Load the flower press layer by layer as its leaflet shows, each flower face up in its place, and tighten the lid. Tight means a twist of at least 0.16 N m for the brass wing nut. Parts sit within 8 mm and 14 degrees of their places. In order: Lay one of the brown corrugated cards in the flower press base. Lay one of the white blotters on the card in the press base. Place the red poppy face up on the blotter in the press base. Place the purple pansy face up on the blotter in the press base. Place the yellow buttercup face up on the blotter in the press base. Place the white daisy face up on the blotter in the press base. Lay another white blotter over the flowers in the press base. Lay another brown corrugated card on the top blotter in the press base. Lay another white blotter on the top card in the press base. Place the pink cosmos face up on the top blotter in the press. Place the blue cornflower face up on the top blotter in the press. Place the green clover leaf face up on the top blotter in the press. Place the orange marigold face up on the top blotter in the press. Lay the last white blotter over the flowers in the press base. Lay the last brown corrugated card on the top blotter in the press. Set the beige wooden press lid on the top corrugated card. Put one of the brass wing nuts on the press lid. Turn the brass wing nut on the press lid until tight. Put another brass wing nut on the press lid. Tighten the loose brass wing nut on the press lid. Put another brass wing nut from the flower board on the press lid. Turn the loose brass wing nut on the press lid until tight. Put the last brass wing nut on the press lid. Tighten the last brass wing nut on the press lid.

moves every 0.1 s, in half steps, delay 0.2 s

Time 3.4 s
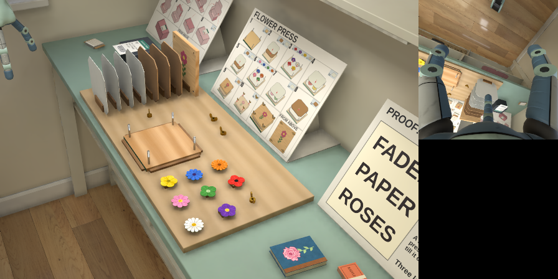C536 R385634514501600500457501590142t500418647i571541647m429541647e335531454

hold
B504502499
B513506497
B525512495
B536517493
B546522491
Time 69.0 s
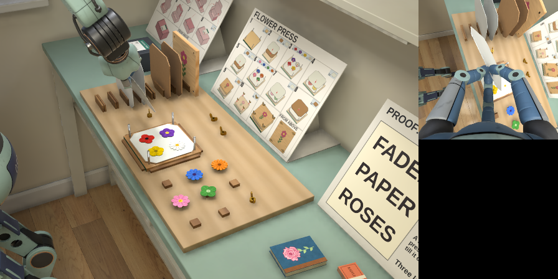C536 R455650521506569572598511482000t500494647i508505647m493504646e401540488

R516566470540510455500
R516570470533518454500
R513570471527526453500
R510572469518532453500
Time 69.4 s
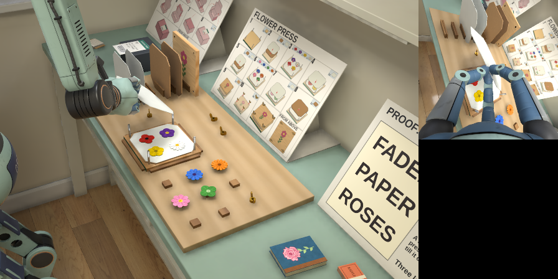C536 R459662515527539588596485477000t500494647i508505647m493504646e424558473

R507568470507534456500
R505552478501528469500
R502532488499518481500
R500514496498508490500
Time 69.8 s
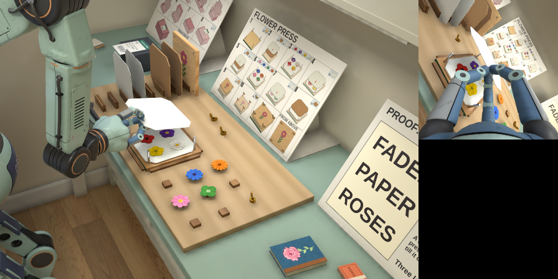C536 R462676508555515582579460454000t500494647i508505647m493504646e438582461

hold
R500500500
hold
hold
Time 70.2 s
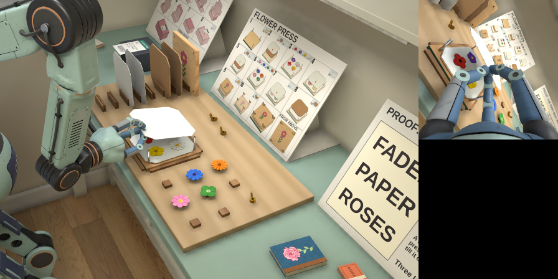C536 R463679507561512578574455450000t500494647i508505647m493504646e440586460

hold
hold
R500508500
R498518499498500499500
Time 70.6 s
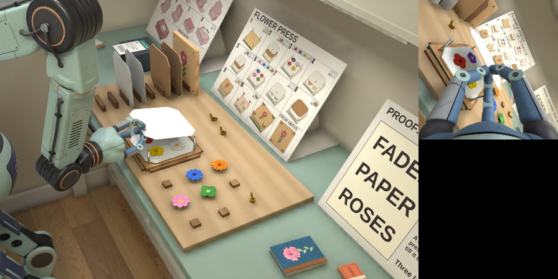C536 R463679507561512579574455450000t500494647i508505647m493504646e440586460

R498532499
R498542499496498498500
R497542501493498501500
R497534501488500505500
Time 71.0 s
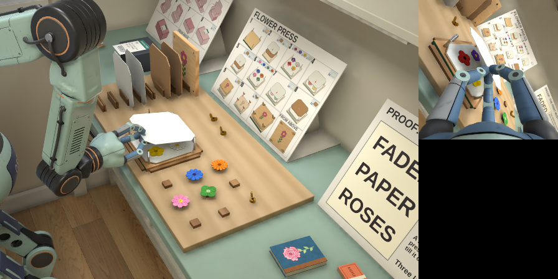C536 R462685507560513579574453451000t500494647i508505647m493504646e442593458

R496522500484500509500
R496512500479500514500
R496504500478500516500
R496502500478500516500
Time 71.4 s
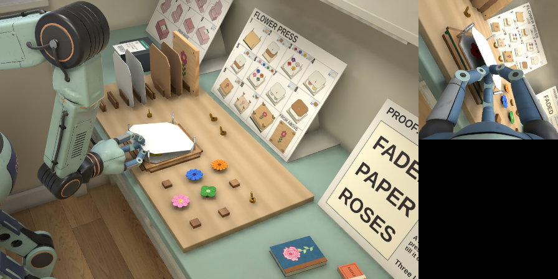C536 R462691507559525577577453456000t500494647i508505647m493504646e442590460

R497500501483500511500
R499500502489500508500t500507496i491494495m508496495
R500500500t500502499i497498499m503499499
R500500500497500501500t500499500i501501500m499501500
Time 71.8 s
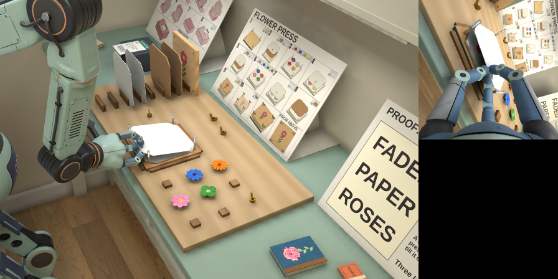C536 R461691507556539573581454462000t500494647i508505647m493504646e439581464

Rt500497500i503502500m497502500
Rt500495500i504502500m496503500
Rt500493499i506503499m494504499
Rm495503500
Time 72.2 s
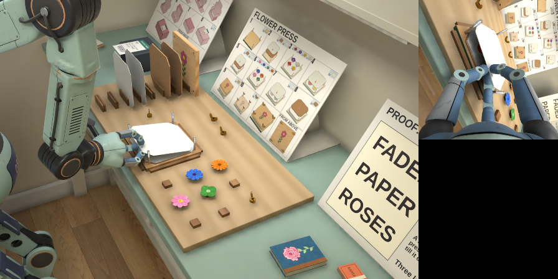C536 R461692507556541572581454463005t500491647i510507647m490505646e439581465

Ri501500500
hold
hold
R496500498
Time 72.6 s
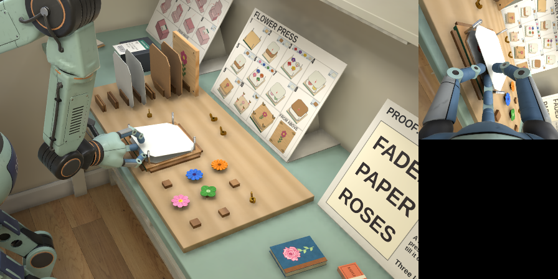C536 R461692507556541572581454463015t500485646i514508647m486508646e439581465

R491500495
R486498492
R483492489501500498500
R485476490506500494500
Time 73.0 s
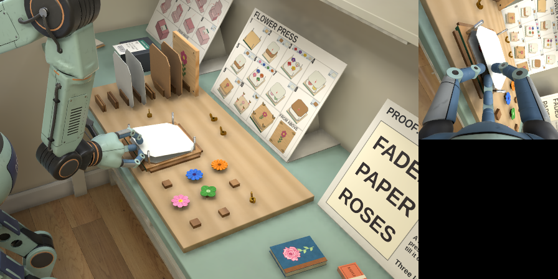C536 R459691506556541572581454463014t500485646i513508647m486508646e438581463

R492456498507498490500m501500500
R505442516513492493500
R519434537519484503500
R529440561520472518500
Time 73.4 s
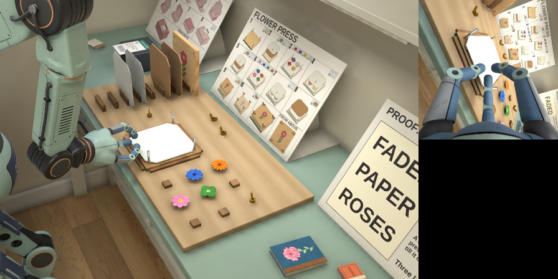C536 R457683506556533575579453462014t500485646i513508647m486508646e435576462

R534448577519462528500
R536454585512460536500
R535456587503460540500
R531458591494462545500
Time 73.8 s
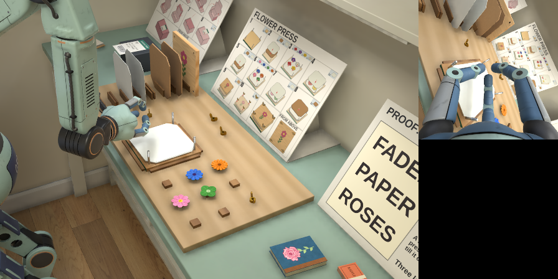C536 R464671522529532590594473479014t500485646i513507647m487508646e432566476

R528460592485466544500
R525462593475472543500
R523464594467478541500
R517468595460488537500
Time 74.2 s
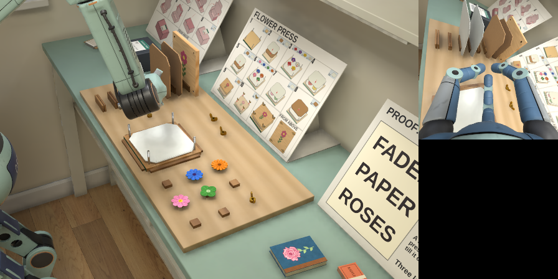C536 R469662542492545589600505506014t500485646i513507647m487508646e428560491

R514472593454496535500
R509476593450504530500
R504480590448512525500
R499484590449522518500
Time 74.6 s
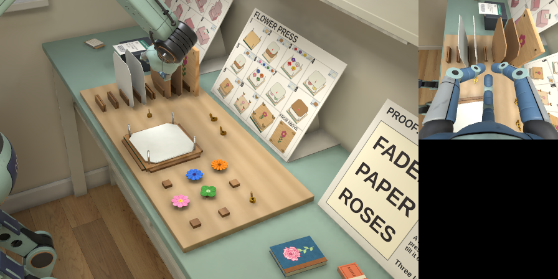C536 R472657561473568568594533504014t500485646i513507647m487508646e424558506

R495488586452528513500
R492492582454532509500
R491498572459534505500
R492500553472528501500
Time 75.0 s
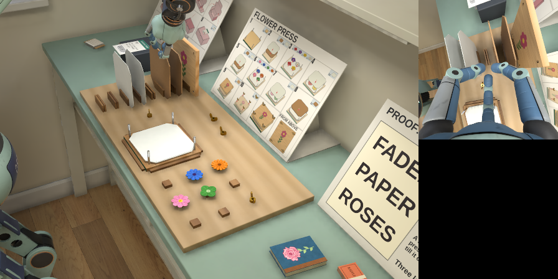C536 R471654580476586544588539473014t500485646i513507647m487508646e419558519

R495498531485518499500
R497498514493508501500
hold
hold
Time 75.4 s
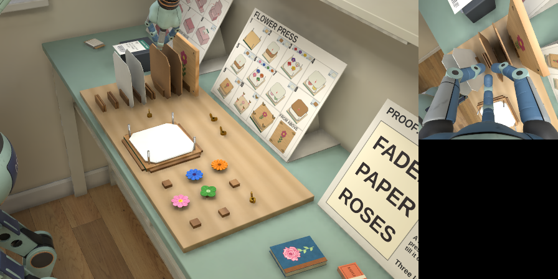C536 R470654588481592534583534455014t500485646i513507647m487508646e417558524

hold
hold
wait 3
R501514498
R501530498
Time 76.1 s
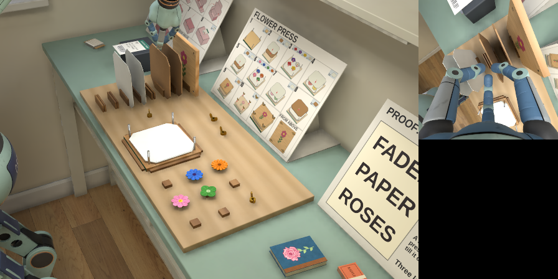C536 R470654588481592534583534455014t500485646i513507647m487508646e417558524

R504542497500502500500
R504548497
R503536499
R500520500
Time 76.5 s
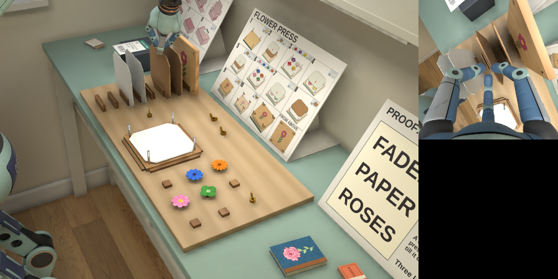C536 R471661587481592534582534454014t500485646i513507647m487508646e420561526

R500508500
hold
hold
Rt500504500i496497500m503498500
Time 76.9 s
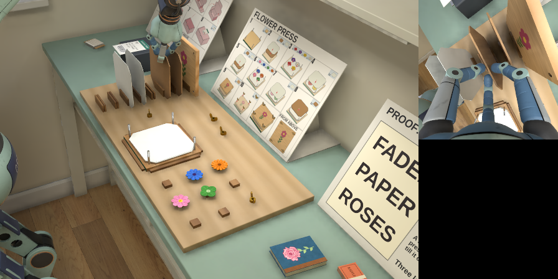C536 R471665587481592534582534454014t500485646i513507647m487508646e421563526

hold
Rt500504500i495497500m504498500
Rt500505500i495497499m504498500
Ri499500499m504498500
Rt500505500m499500500
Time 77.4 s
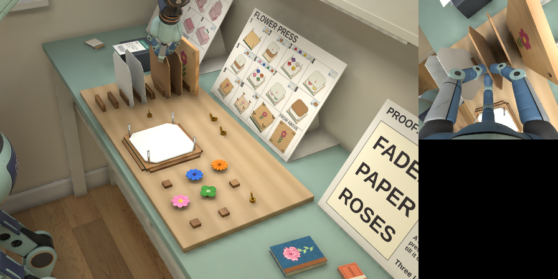C536 R471665587481592534582534454007t500489647i510505647m489506646e421563526

Rt500501499i497498498m501499499
Rt500503498i492495496m505497497
Rt500506496i487492494m509495495
Rt500509495i486492492m511494494
Rm509496495
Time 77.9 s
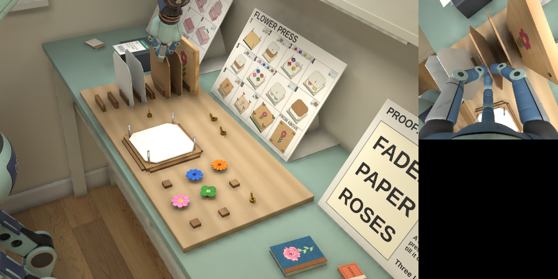C536 R471665587481592534582534454003t500491647i509505647m492504646e421563526

Ri488493493
Rm508497496
Ri488492493
hold
R500494500
R500484500
R502468496
R507450488m508498496
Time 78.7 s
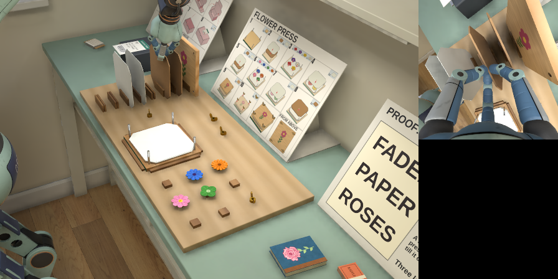C536 R471664587481592534582534454001t500492646i509505647m493503645e420562526

R518442466
R534442441
R548454419
R555472405
